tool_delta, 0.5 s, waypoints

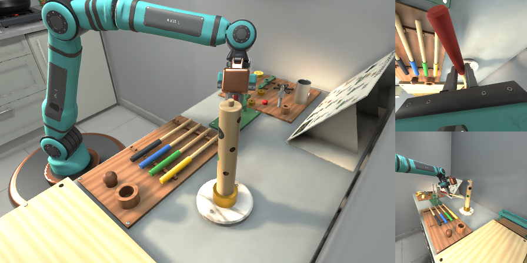R 100 441 659, -9 88 -46, 98 0 -18, 18. Camera 580, -1 61 79, 100 2 0

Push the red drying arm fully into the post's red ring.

R477499512500501500482
